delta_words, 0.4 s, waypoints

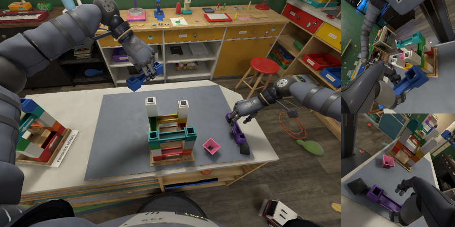R 316 544 357, 0 100 0, -99 0 -10, 48, tips 15 15 124, 24 78 125, 6 78 125, -10 40 66, -21 39 60. L -94 343 441, 13 98 16, -76 -1 65, 22, tips 15 -25 124, 23 -62 126, 6 -63 125, -10 -42 56, -22 -42 51. Base. Head 4 53. Camera 613, 0 80 60, 100 0 0

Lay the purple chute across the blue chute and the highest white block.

R down 1 open 1t500500500i500500500m500501500r500500500l500500500 L right 70 up 20 near 70 ccw 25 close 15t503475492i498514495m499512495r501501500l501501500 B500500500 E499500
